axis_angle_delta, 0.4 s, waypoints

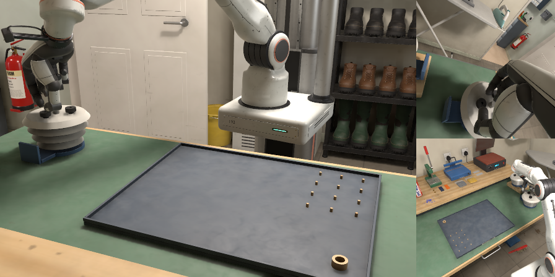R 670 -320 941, -2 1 -100, -35 -94 0, 18, tips 24 39 154, 24 95 156, 8 62 105, -14 58 93, -31 57 83. Base. Camera 1359 528 1263, -81 -46 -36, -50 87 0

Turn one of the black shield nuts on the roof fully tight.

position: 0.0 0.0 2.3; rotation: 0.50 0.87 0.03 0.2; gripper: 1.9; thumb: 0.0 -0.1 0.0; index: 0.0 0.0 0.0; middle: 0.0 0.0 0.0; ring: 0.0 0.0 0.1; little: 0.1 -0.1 0.1
